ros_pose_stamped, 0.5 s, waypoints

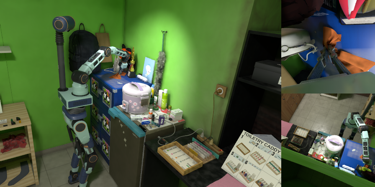R 633 390 193, 0 47 -88, 0 -88 -47, 4. Base. Camera -536 -1661 920, 55 75 -38, 82 -56 8
pose: {position: {x: 0.6325, y: 0.3895, z: 0.1930}, orientation: {x: -0.971, y: 0.001, z: -0.002, w: 0.241}}
gripper: {position: 0.0035}
base: {forward: 0.0000, left: 0.0000, turn_left: 0.000}

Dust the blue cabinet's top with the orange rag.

pose: {position: {x: 0.6354, y: 0.4395, z: 0.1860}, orientation: {x: -0.969, y: 0.002, z: 0.001, w: 0.247}}
gripper: {position: 0.0023}
base: {forward: -0.0001, left: -0.0002, turn_left: 0.000}
